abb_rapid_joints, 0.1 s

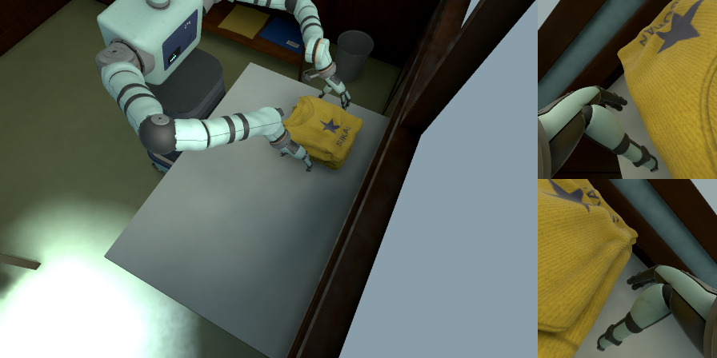R joints 109 56 -99 96 -135 61 -116, 649 -133 54, 0 5 -100, 100 0 0, 81, tips 12 -10 103, 18 89 104, 3 89 106. L joints 79 51 -55 94 72 -88 89, 657 149 50, 0 -6 -100, -100 -5 0, 81, tips 13 10 103, 17 -89 104, 3 -89 105. Torso joints 126. Base. Camera 791 -589 912, -20 38 -91, 88 48 1
T_ROB_R: MoveAbsJ [109.2,56.3,-99.2,95.8,-135.2,60.8,-116.0], vmax, fine, tool0;
T_ROB_R: g_MoveTo 80.6;
T_ROB_R: Set_thumb [12.4,-10.0,103.4];
T_ROB_R: Set_index [17.9,88.5,104.4];
T_ROB_R: Set_middle [3.4,88.9,105.7];
T_ROB_L: MoveAbsJ [78.7,51.0,-54.8,93.7,72.2,-88.3,88.6], vmax, fine, tool0;
T_ROB_L: g_MoveTo 80.6;
T_ROB_L: Set_thumb [12.9,10.2,103.3];
T_ROB_L: Set_index [17.5,-89.3,104.2];
T_ROB_L: Set_middle [3.1,-89.0,105.2];
Set_torso [126.3];
Set_base [0.0,0.0,0.0];

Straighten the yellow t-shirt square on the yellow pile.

T_ROB_R: MoveAbsJ [109.3,56.0,-99.2,95.7,-135.2,60.9,-115.9], vmax, fine, tool0;
T_ROB_R: Set_thumb [12.5,-10.3,103.6];
T_ROB_R: Set_index [17.9,89.2,104.5];
T_ROB_R: Set_middle [3.4,89.1,105.6];
T_ROB_L: MoveAbsJ [78.9,50.5,-55.0,93.5,72.1,-88.5,88.9], vmax, fine, tool0;
T_ROB_L: Set_thumb [12.9,10.4,103.7];
T_ROB_L: Set_index [17.4,-89.5,104.1];
T_ROB_L: Set_middle [3.1,-89.2,105.1];
